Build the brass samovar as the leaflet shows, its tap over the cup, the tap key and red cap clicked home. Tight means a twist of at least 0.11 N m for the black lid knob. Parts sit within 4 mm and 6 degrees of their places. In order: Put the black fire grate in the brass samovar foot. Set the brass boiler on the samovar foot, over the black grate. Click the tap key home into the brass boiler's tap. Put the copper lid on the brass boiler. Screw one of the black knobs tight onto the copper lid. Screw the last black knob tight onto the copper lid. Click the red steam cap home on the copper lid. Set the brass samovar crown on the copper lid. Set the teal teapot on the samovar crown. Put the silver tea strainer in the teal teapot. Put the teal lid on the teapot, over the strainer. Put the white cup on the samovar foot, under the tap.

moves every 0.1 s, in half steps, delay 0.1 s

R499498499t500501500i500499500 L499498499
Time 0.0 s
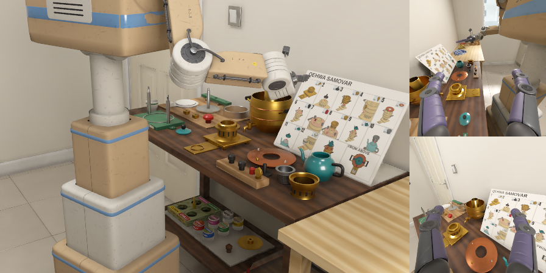C520 R559572592519507598597515480126t500426646i500574647e492551515 L455562684555515418417499444126t500575646i500426647e369533715

R496500499497500492500t500512500i500488500
R494506498492500479500
R493514496485500463500t500510499i500490499
R493520496477498447500t500507499i500490499 L496496499
R491526495471496434500t500506500i500489500
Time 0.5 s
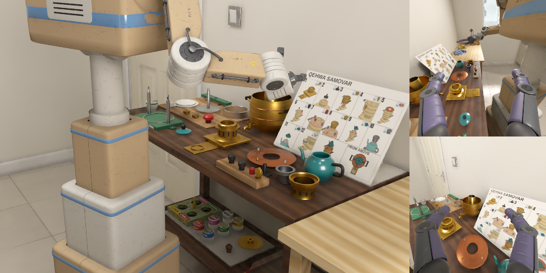C520 R559576592521513597598490481102t500440646i500559647e491550514 L456562684555515418417499444126t500575646i500426647e369533715

R488528495466494424500t500506500i500488500
R488530495463492419500t500506500i500488500
R488530495461488417500t500507500i500488500
R491528495458484417500t500508500i500488500
R491526495457482422500t500508500i500488500
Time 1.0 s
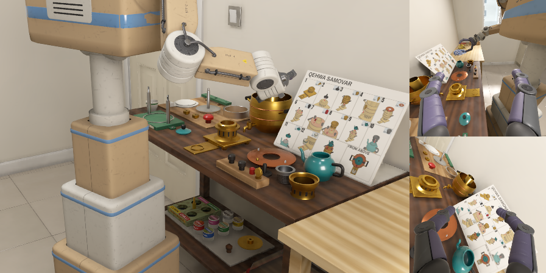C520 R557584591527528592566425504073t500451646i500541647e487546510 L455562684555515418417499444126t500575646i500426647e369533715

R490526496457480422500t500508500i500488500
R490526496457476425500t500508500i500488500
R490526496456472423500t500509500i500495500
R491526495453470423500t500512500i500495500
R491524495452470428500t500512500i500497500
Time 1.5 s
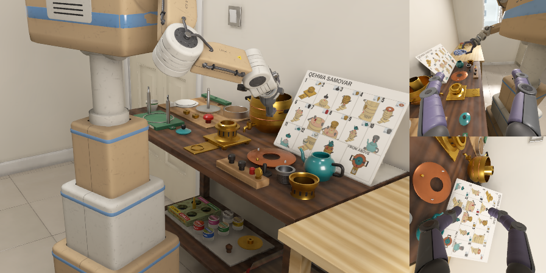C520 R555591590531542585508409542049t500463646i500528647e486542507 L455562684555515418417499444126t500575646i500426647e369533715

R490524496452466431500t500501500
R491524498452464433500t500507498i500485496
R491524498452462433500t500505500i500499500
R490524496451458435500t500511498i500488496
R490524496448456438500t500501501i500506502
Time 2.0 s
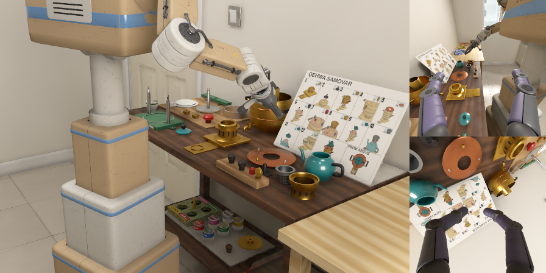C520 R553599589537556574443450566028t500475645i500519645e486540505 L455562684555515418417499444126t500575646i500426647e369533715

R491524498447454439500t500499501
R493524496447452442500
R493524496447448445500
R491524498447448448500
R491524498446444449500
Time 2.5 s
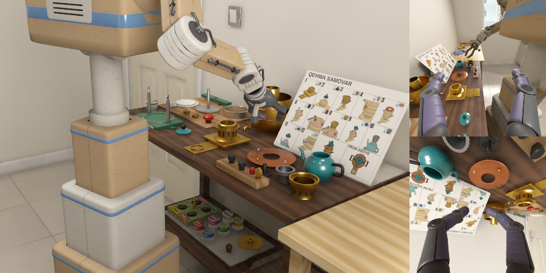C520 R552607588540570559409523534032t500475646i500524647e491539505 L455562684555515418417499444126t500575646i500426647e369533715

R491524498446444452500
R491526498446442455500
R491526498445440456500
R493526496444438461500
R491528498444436464500
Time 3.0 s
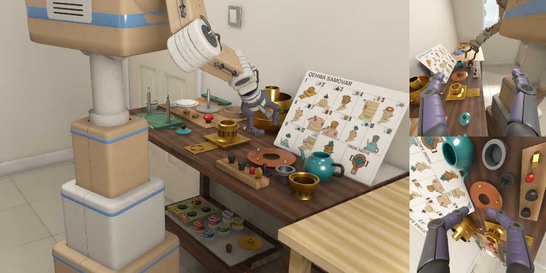C520 R550614587542578546422557474032t500475646i500524647e495540506 L455562684555515418417499444126t500575646i500426647e369533715

R491528498444436466500
R491528498443434468500
R491530498445432472500
R491532498443430476500e551508524
R491532498445432481500e585492530
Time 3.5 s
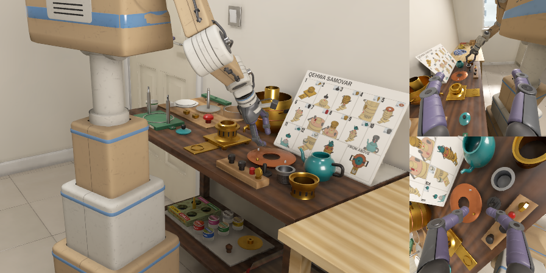C520 R549622587543586529472543414032t500475646i500524647e503543510 L455562684555515418417499444126t500575646i500426647e369533715

R493530499448436483500e604480539 L499498499
R496528496454442486500e596480545
R496526496461450489500e569490543
R493524496474466496500e542498534
R494522498484482499500e526504525
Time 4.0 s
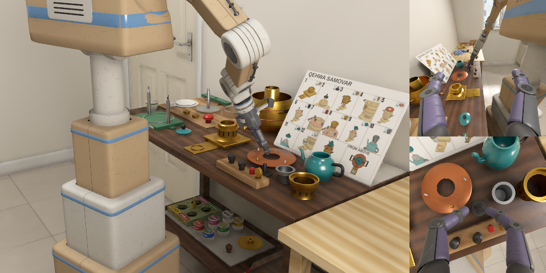C520 R548630586543589514524504403032t500475646i500524647e524540520 L456562684555515418417499444126t500575646i500426647e369533715

R496516499494492500500e512504516
Re505504507
R496500499
hold
hold
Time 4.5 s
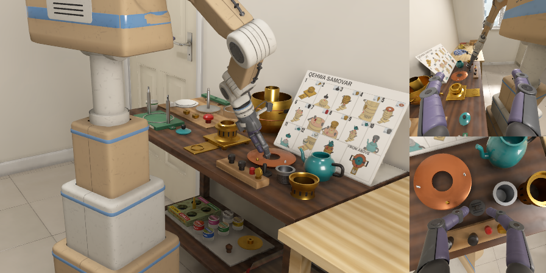C520 R548634586542590513530500404032t500475646i500524647e528541523 L455562684555515418417499444126t500575646i500426647e369534715

hold
hold
hold
R494496498
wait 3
R500510500
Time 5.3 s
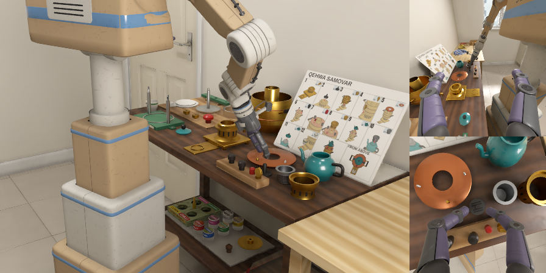C520 R547633586542590513530500404032t500475646i500524647e528541523 L456562684555515418417499444126t500575646i500426647e369534715

R501522501e502512515
R504530501e504514520
R504534501e503516521
R503532500e500516518
R501526501e499514516
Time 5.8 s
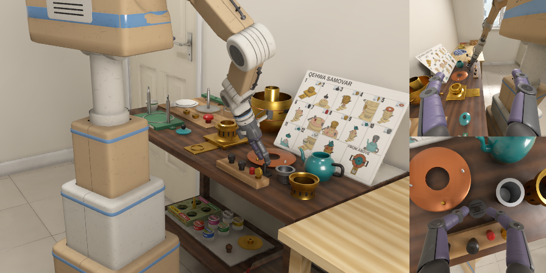C520 R549641586542590513529500404032t500475646i500524647e528544527 L456562684555515418417499444126t500575646i500426647e369533715

R500518500e502510513
R500510500e505506510
Re503502505
R499500499
hold
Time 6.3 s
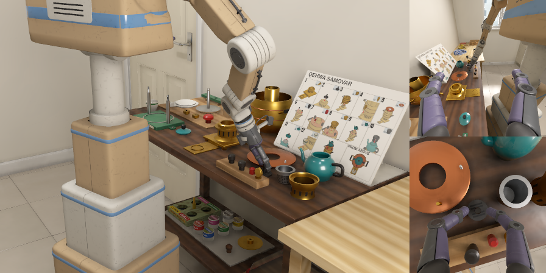C520 R549645586542590513529500404032t500475646i500524647e528545529 L456562684555515418417499444126t500575646i500426647e369533715

hold
Rt500505500i500494500
hold
Rt500505500i500494500
Rt500505500i500494500
Rt500505500i500494500
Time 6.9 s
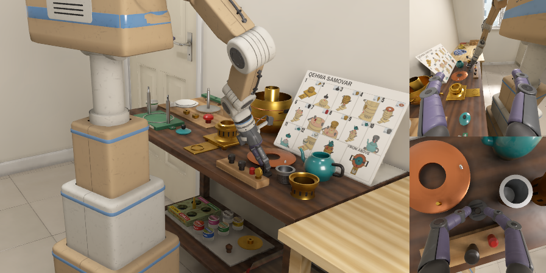C520 R549645586542590513529500404021t500481646i500518647e528545529 L456562684555515418417499444126t500575646i500426647e369534715

Rt500505500i500494500
Rt500505500i500494500
Rt500505500i500494500
Rt500504498i500494497
Rt500511495i500482491
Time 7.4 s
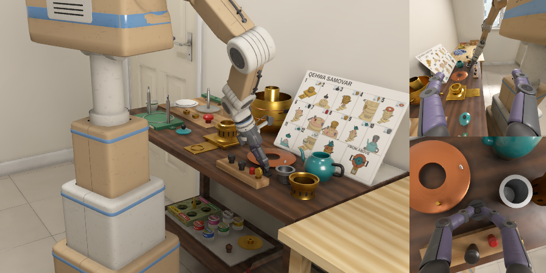C520 R549645586542590513529500404009t500486647i500512648e528545529 L456562684555515418417499444126t500575646i500426647e369534715

Rt500518490i500472484
Rt500521489i500470482
Ri500470482
hold
hold
R497480500e514488502
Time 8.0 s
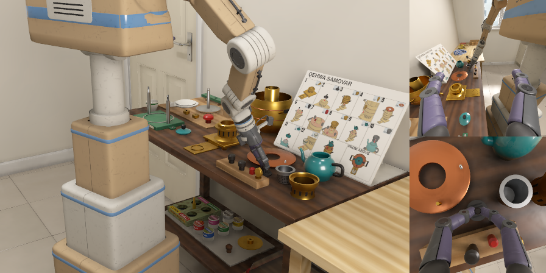C520 R549645586542590513529500404006t500488645i500511646e528545529 L456562684555515418417499444126t500575646i500426647e369534715

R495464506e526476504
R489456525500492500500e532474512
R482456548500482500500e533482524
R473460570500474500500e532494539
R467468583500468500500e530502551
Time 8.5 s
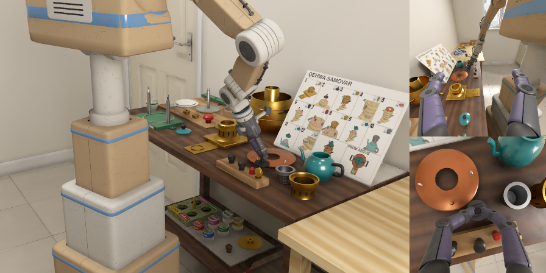C520 R547636593541590517537500407006t500488645i500511646e536541534 L456562684555515418417499444126t500575646i500426647e369533715

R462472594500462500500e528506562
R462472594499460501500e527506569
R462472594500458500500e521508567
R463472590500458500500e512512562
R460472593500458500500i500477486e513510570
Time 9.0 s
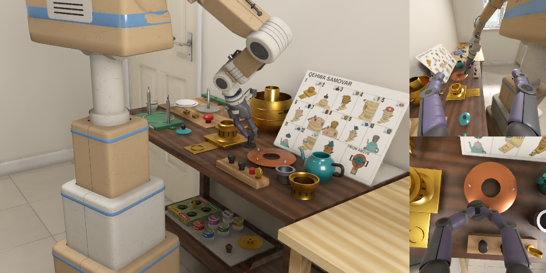C520 R537629618533590529567499426000t500493643i500504643e542543550 L456562684555515418417499444126t500575646i500426647e369534715

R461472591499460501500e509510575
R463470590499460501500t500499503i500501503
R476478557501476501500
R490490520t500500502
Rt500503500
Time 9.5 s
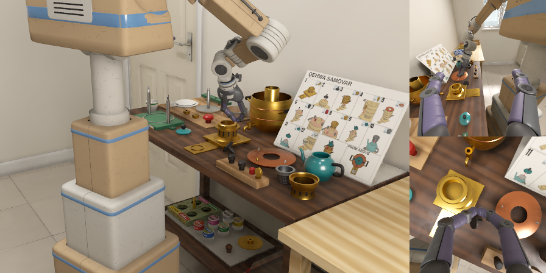C520 R530623638523590538585500448000t500491646i500506646e543544563 L455562684555515418417499444126t500575646i500426647e369534715

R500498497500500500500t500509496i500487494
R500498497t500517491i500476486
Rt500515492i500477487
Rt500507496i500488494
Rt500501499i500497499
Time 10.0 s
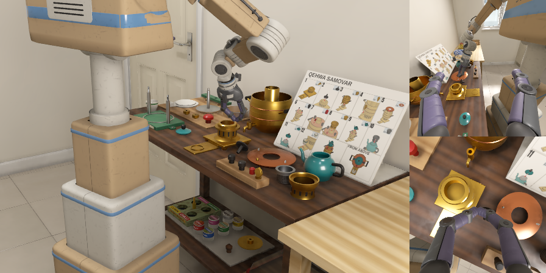C520 R530623638523590538585500448000t500494645i500505646e543544563 L455562684555515418417499444126t500575646i500426647e369534715

Rt500500499
Rt500500499i500498499
Rt500494500i500506500
Rt500484501i500518501
Rt500481501i500523501
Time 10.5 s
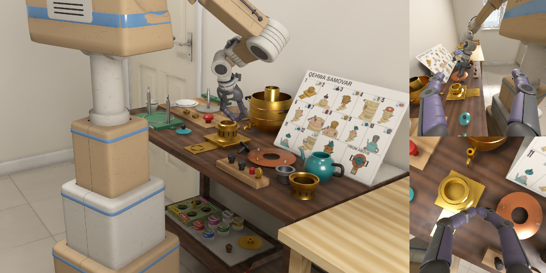C520 R530623638523590538585500448009t500485646i500511646e543544563 L455562684555515418417499444126t500575646i500426647e369534715

Rt500486500
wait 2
Ri500501500
hold
Rt500501500i500499499
hold
Ri500499500
hold
R498500496501502499500t500501500i500499500
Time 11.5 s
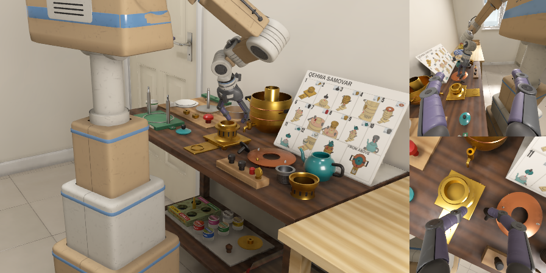C520 R530623638523590538585500448039t500472646i500527646e543544563 L455562684555515418417499444126t500575646i500426647e369534715

R498508490503508497500t500507498i500489497e501500501
R496516480505518494500t500501500i500497500e502498504
R496524472509528490500t500509498i500487497e502498510
R494530468512536487500t500499501i500503501e500498530
R494534462515540484500i500504501e499500564
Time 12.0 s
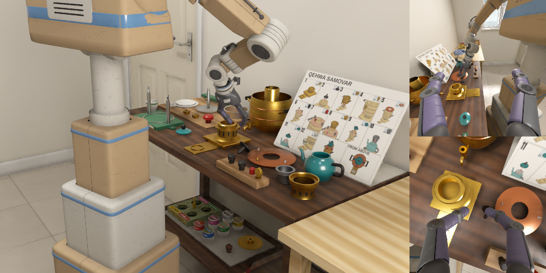C520 R529627635531587538579498438027t500477645i500521645e543544563 L455562684555515418417499444126t500575646i500426647e369534715

R496534462517542483500e491502588
R501534466516536485500e481510588
R501532474515528486500
R501526484508514491500
R501520490503506497500
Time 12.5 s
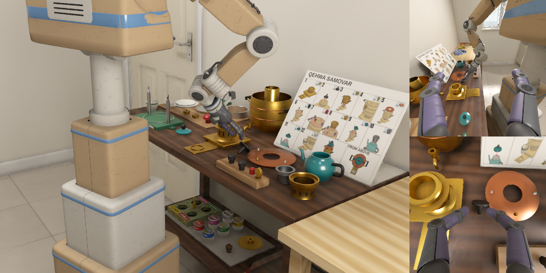C520 R530636627555576535554500416032t500475646i500524646e539546583 L455562684555515418417499444126t500575646i500426647e369534715

hold
R500504494
hold
hold
hold
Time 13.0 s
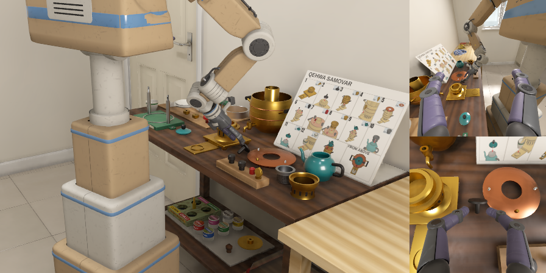C520 R530639626556576534553500415032t500475646i500524646e538547583 L455562684555515418417499444126t500575646i500426647e369534715

R500508500
R504522501501502499500
R506530502
R506532502
R506530502
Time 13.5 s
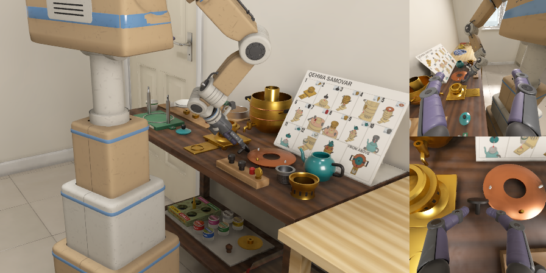C520 R531645627557575534552500414032t500475646i500524646e535551582 L455562684555515418417499444126t500575646i500426647e369534715

R506526502
R503518500
R501510499
hold
hold
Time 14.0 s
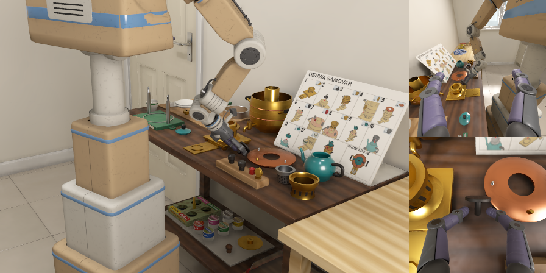C520 R533649628557575534552500414032t500475646i500524646e533553582 L455562684555515418417499444126t500575646i500426647e369534715

R500498500t500504500i500496500
hold
Rt500504500i500495500
Rt500504500i500495500
Rt500505500i500495500
Ri500495500
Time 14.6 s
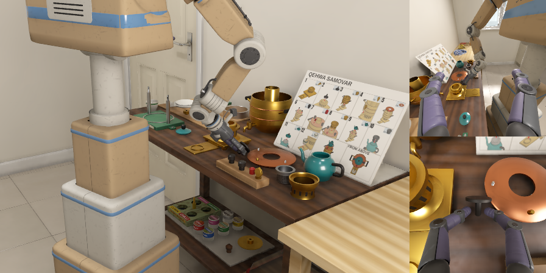C520 R533649628556575534552500414022t500480646i500519646e533553582 L455562684555515418417499444126t500575646i500426647e369534715

Rt500505500i500495500
Rt500505500i500495500
Rt500505500i500495500
Rt500505500i500495500
Rt500504499i500494498
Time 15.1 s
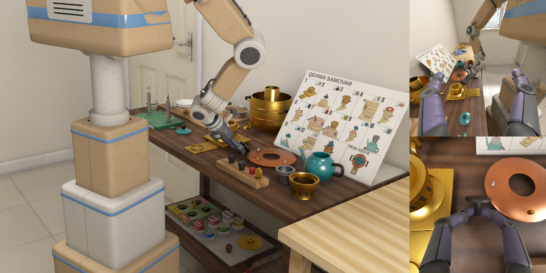C520 R533649628556575534552500414011t500486646i500513647e533553582 L455562684555515418417499444126t500575646i500426647e369534715

Rt500512494i500483491
Rt500519490i500472484
Ri500474485
Rt500511495i500483492
Rt500508497i500488495
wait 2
Ri500487494
hold
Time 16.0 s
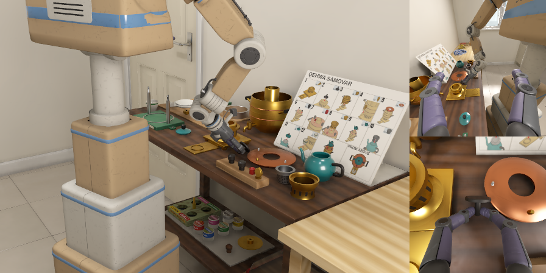C520 R533649628557575534552500414007t500487646i500511646e533553582 L455562684555515418417499444126t500575646i500426647e369534715

hold
R499482499
R499466499503500503500
R499456501518508510500
R499456501535518518500
R497454503547524528500t500511495i500484493e519480493
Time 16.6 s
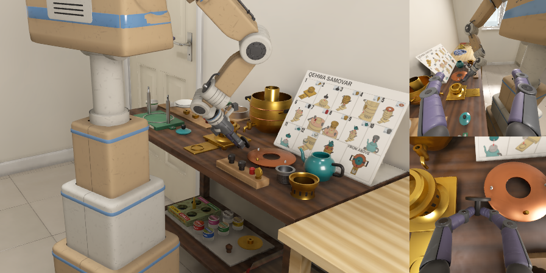C520 R532643628554575538548510413007t500487646i500511646e537550582 L455562684555515418417499444126t500575646i500426647e369534715

R498452506553526537500t500513494i500481491e515494462
R498452506556528542500t500515493i500478489e512502430
R498454506556528545500t500517492i500476487e508504413
R499456507555526546500t500519490i500473485e506498409
R499458510554524551500t500519490i500472484e507492420
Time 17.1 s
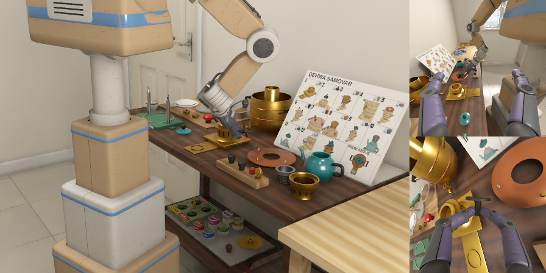C520 R531630631539567563509565425006t500488645i500511646e541547566 L455562684555515418417499444126t500575646i500426647e369533715

R498460511548520554500t500520490i500471484
R496462513546518557500
R494464516545518561500
R493468517540516563500
R493470523538514566500
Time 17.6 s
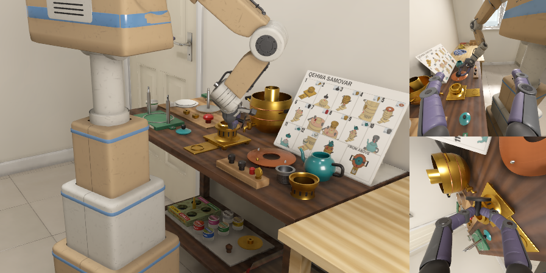C520 R530621636520553583459581459006t500489645i500511646e543543555 L456562684555515418417499444126t500575646i500426647e369533715

R490478526535512566500
R488486532532510569500e495510512
R487494536529506569500
R488498540525502571500
R485500541523500571500
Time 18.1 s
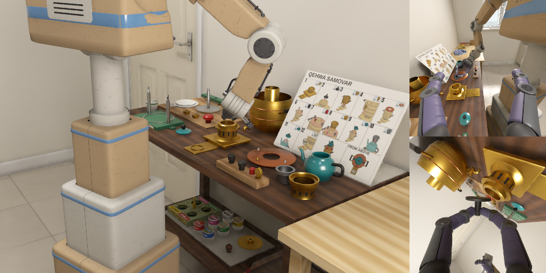C520 R527618645500534594415549482006t500489645i500511646e541546557 L456562684555515418417499444126t500575646i500426647e369534715

R485502541518500570500
R487504536515498561500
R489510530511496550500
R491518522506496538500
R495522512503498521500t500514494i500478489
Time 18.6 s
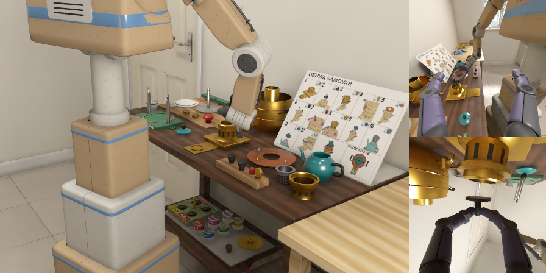C520 R524620654484517597401504483006t500489645i500511646e531557563 L455562684555515418417499444126t500575646i500426647e369534715

R497522503t500508497i500486494
R499512499
hold
hold
hold
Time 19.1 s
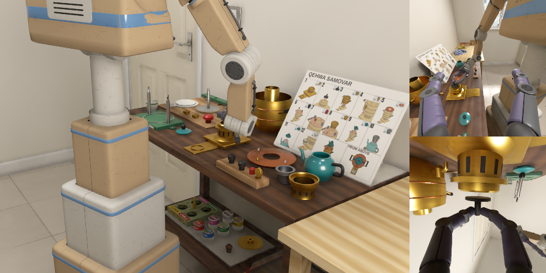C520 R524624655483516597401501483007t500488646i500511646e526561565 L455562684555515418417499444126t500575646i500426647e369534715

hold
hold
hold
R500496497
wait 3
R500498500497500500500
R499500499492500500500
R497502497490500499500
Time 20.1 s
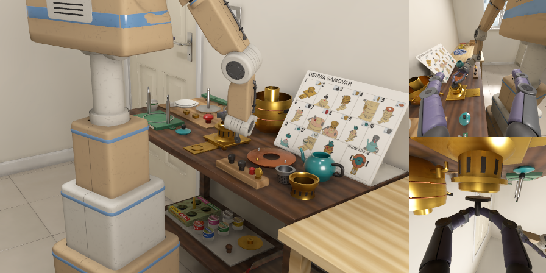C520 R524624655484517597401501483007t500488646i500511646e527560565 L455562684555515418417499444126t500575646i500426647e369534715

R497506497
R498508496
R497508497
R499508499t500512495i500484493
R499508499t500514494i500481491
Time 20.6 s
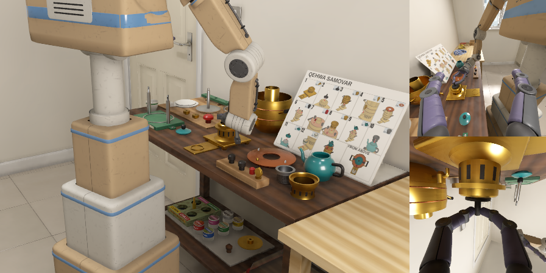C520 R524626654484521596401500483007t500488646i500511646e527560565 L455562684555515418417499444126t500575646i500426647e369534715

R499508499t500516492i500478489
R499510499t500517491i500475487
R499508499t500519490i500472485
R500508497t500520490i500471484
R499508499
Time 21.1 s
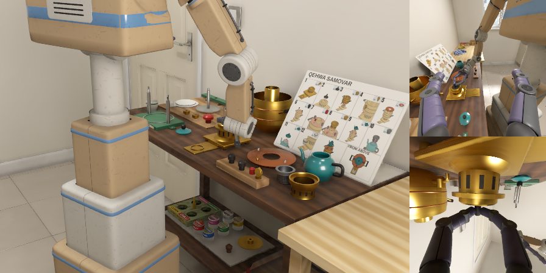C520 R524629654484521596401500483006t500489645i500511646e524562567 L455562684555515418417499444126t500575646i500426647e369534715

R499508499
R499506499
hold
R499496499
hold
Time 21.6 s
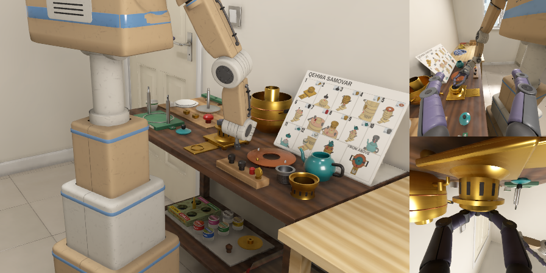C520 R524631654484521596401500483005t500489645i500511646e521564568 L455562684555515418417499444126t500575646i500426647e369534715

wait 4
Rt500516492i500476487
Rt500506497i500490496
Rt500499500i500501500
Rt500497500i500503500
Rt500496500i500505500
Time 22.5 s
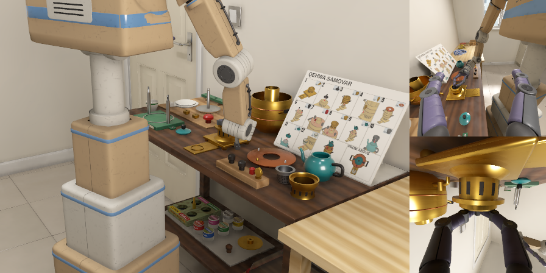C520 R524631654484521596401500483009t500487646i500512646e521564568 L455562684555515418417499444126t500575646i500426647e369534715

Rt500484500i500516500
Rt500474500i500527500
Rt500472500i500530500
Ri500521500
Rt500491500
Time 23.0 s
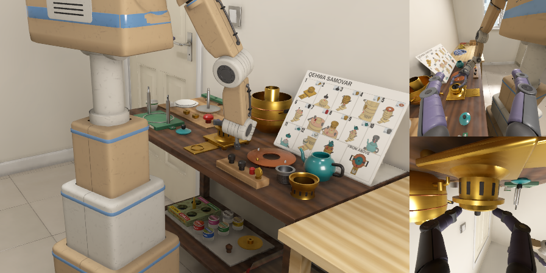C520 R524631654484521596401500483071t500455646i500543647e521564568 L455562684555515418417499444126t500575646i500426647e369534715

hold
hold
hold
R498494496
R498492496
R500488494
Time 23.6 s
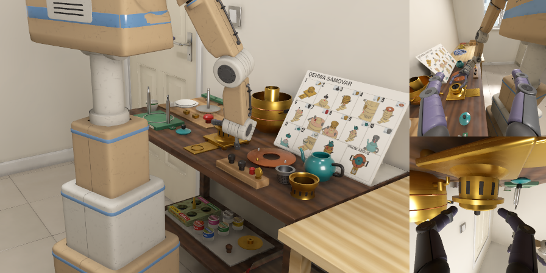C520 R524631654484521596401500483078t500453646i500547647e522563567 L455562684555515418417499444126t500575646i500426647e369534715

R500482492
R502472486
R503466484500500497500
R511462494499498486500
R520460507498498472500
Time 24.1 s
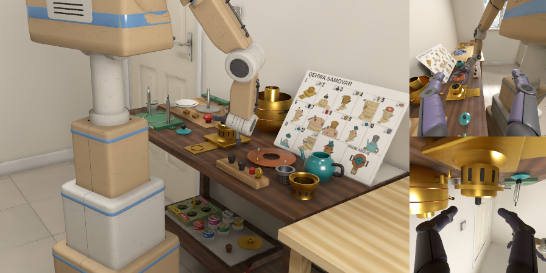C520 R525625652484522596401502484078t500453646i500547647e529559563 L455562684555515418417499444126t500575646i500426647e369534715

R531460522494494449500
R537462533490490430500
R540464539487486419500
R541466542485484414500
R538468539482480415500
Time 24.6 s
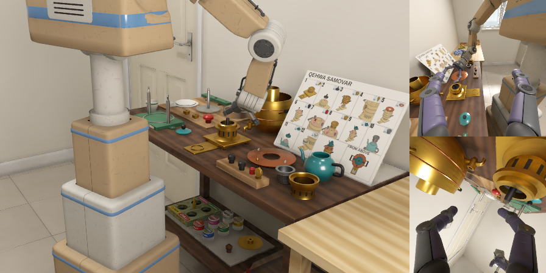C520 R535616660495538592423557472078t500453646i500547647e545542567 L456562684555515418417499444126t500575646i500426647e369534715

R538470539478478416500e535438545
R535470539477474418500
R535472539474472421500e521452540
R535472539471468421500e516454539
R535472539469466424500
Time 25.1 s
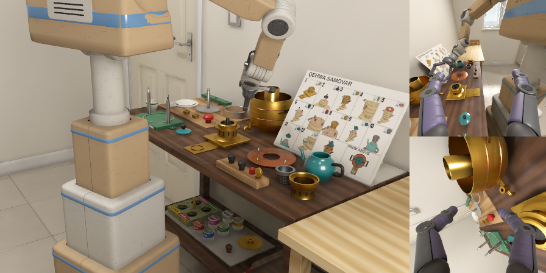C520 R545610669508555583480583448078t500453646i500547647e551531575 L456562684555515418417499444126t500575646i500426647e369534715

R536470540467462425500e506452553
R536472540465460428500e501454559
R535474539462458431500
R538472542461456433500e487454574
R539472543460458440500e479462575
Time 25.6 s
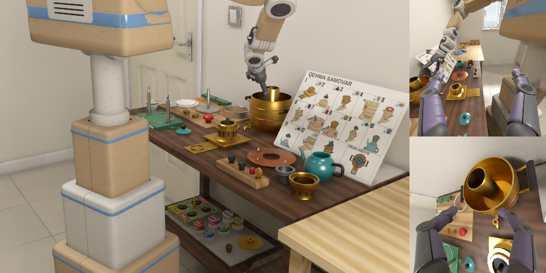C520 R555604680521569569550553432078t500453646i500547647e553518588 L456562684555515418417499444126t500575646i500426647e368534715

R538476542460458446500
R535480536463462454500
R532484534469468462500
R523494523480480477500
R515502516489490488500
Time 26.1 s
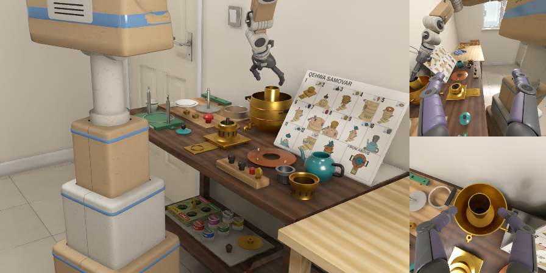C520 R565600690531578554584504446078t500453646i500547647e546509606 L455562684555515418417499444126t500575646i500426647e368534715

R507504507
R503502500499500499500
hold
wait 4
R498498496
hold
